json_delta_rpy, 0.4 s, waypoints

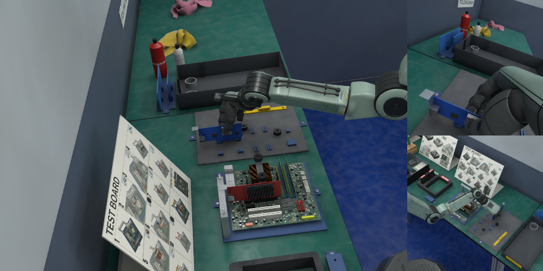R 738 -152 60, 34 7 -94, 21 -98 0, 5, tips 19 43 148, 31 67 150, 8 67 149, -13 48 79. Base. Camera 490 1070 991, 20 -77 -61, -98 -16 -12

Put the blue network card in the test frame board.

{"arm": {"position": {"x": -2.3, "y": 6.6, "z": 22.7}, "grip": 0.00, "thumb": {"thumb_x": 3.0, "thumb_y": 26.0, "thumb_z": -9.0}, "index": {"index_x": -2.2, "index_y": -11.0, "index_z": -5.0}, "middle": {"middle_x": -1.0, "middle_y": -12.0, "middle_z": -5.0}, "ring": {"ring_x": 0.0, "ring_y": 0.0, "ring_z": -5.9}}, "base": {"forward": -0.1, "left": 0.0, "turn_left": 0.0}}
